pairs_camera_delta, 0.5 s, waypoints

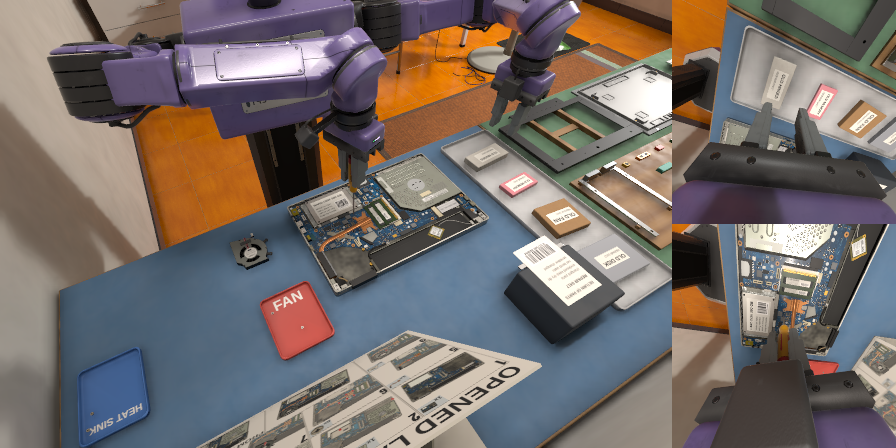R 32 -90 645, 4 62 78, 73 52 -44, 16. L 365 -217 750, 4 62 79, 64 59 -49, 34. Base. Camera 1390, -4 -62 -78

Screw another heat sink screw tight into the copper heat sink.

R: position x=+2 y=+0 z=+0 rotation rx=-3.4 ry=-50.2 rz=-63.2 grip=-16 | L: position x=+0 y=+0 z=+0 | base forward=+0 left=+0 turn_left=+0.0
